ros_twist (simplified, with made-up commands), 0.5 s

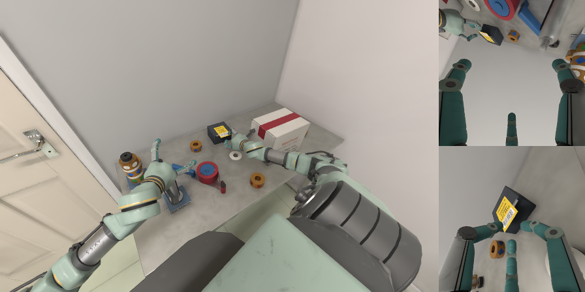R 577 -572 874, 88 -25 -41, -39 11 -91, 36, tips 0 -26 147, 22 13 147, -23 13 147. L 497 -188 1036, 68 -61 -40, 12 63 -76, 142, tips 0 82 147, 71 -41 146, -71 -41 146. Base. Head -41 43. Camera 87 -58 1482, 54 -48 -69, -66 -75 0

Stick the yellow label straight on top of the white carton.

right_twist: {linear: {x: 0.060, y: -0.011, z: -0.028}, angular: {x: 0.00, y: -0.02, z: 0.02}}
right_gripper: {position: 0.028}
right_thumb: {thumb_x: 0.000, thumb_y: 0.010, thumb_z: 0.000}
right_index: {index_x: -0.008, index_y: -0.004, index_z: 0.000}
right_middle: {middle_x: 0.010, middle_y: -0.005, middle_z: 0.000}
left_twist: {linear: {x: 0.000, y: 0.000, z: 0.000}, angular: {x: 0.00, y: 0.00, z: 0.00}}
left_gripper: {position: 0.142}
left_thumb: {thumb_x: 0.000, thumb_y: 0.000, thumb_z: 0.000}
left_index: {index_x: 0.000, index_y: 0.000, index_z: 0.000}
left_middle: {middle_x: 0.000, middle_y: 0.000, middle_z: 0.000}
cmd_vel: {linear: {x: 0.000, y: 0.000}, angular: {z: 0.000}}
head: {pan: 0.00, tilt: 0.00}
